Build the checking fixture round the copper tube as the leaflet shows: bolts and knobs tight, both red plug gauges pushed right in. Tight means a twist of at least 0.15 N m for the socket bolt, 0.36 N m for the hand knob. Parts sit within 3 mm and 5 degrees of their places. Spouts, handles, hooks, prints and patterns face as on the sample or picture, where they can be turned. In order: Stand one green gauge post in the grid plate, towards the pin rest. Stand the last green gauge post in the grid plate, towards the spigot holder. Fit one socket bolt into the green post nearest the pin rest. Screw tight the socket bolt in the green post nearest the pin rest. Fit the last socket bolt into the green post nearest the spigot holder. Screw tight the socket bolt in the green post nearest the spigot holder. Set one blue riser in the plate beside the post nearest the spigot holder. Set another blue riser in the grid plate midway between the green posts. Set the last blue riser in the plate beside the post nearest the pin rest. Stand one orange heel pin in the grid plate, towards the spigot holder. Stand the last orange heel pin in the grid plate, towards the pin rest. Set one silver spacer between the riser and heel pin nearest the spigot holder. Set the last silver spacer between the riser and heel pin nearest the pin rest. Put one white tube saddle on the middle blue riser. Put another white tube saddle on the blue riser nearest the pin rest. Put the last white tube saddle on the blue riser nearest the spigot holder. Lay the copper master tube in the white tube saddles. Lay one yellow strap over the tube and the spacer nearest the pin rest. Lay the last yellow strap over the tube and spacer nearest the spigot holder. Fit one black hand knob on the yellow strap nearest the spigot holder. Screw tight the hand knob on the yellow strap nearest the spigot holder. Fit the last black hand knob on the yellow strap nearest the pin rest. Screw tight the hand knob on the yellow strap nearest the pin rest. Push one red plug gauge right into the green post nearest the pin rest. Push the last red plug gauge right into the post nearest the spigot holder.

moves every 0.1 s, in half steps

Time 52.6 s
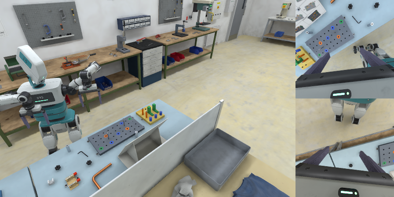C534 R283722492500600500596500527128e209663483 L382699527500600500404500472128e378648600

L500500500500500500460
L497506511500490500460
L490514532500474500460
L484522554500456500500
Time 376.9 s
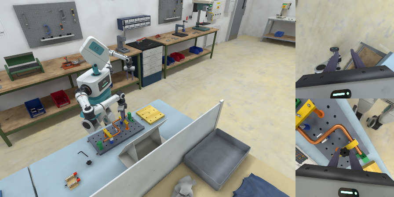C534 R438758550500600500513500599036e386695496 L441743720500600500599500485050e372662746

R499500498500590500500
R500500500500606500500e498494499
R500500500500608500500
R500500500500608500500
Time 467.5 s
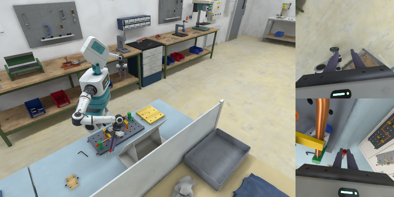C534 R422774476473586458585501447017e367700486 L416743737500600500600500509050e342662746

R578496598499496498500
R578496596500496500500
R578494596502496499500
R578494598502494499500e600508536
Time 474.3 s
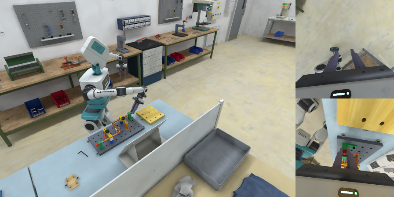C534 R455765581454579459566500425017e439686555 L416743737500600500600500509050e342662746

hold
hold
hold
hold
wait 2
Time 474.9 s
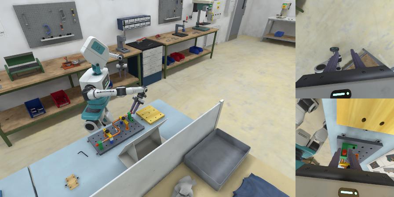C534 R455765581454579459566500425032e439686555 L416743737500600500600500509050e342662746

R506484505
R511466509
R518458520505500496500
R524456533509500489540
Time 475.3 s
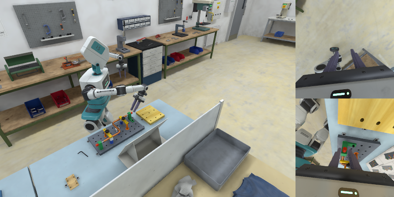C534 R457759583455580461566501425032e439683557 L416743737500600500600500509050e342662746

R531454551520500476540
R538452568531500464540
R541452571535500461540
R538456566533500463531
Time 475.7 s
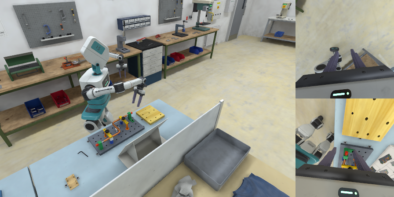C534 R464750595472593475566500425070e436673552 L416743737500600500600500509050e342662746

R529468550523500472500
R517480530514500483500
R508492514509500493500
hold
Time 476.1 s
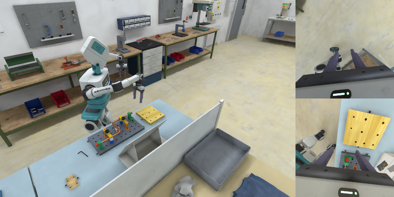C534 R469744604489599490567500426090e434670549 L416743737500600500600500509050e342662746

R500500500
R500500500500500500500
hold
hold
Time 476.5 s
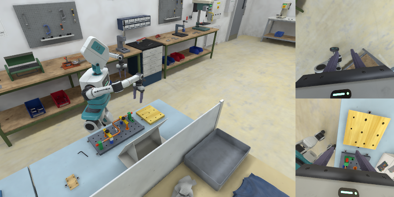C534 R469744604489599491567500425090e434670548 L416743737500600500600500509050e342662746

hold
hold
hold
hold
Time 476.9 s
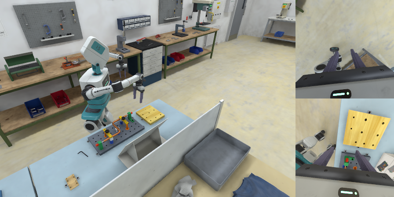C534 R469744604489599491567500425090e434670548 L416743737500600500600500509050e342662746

done
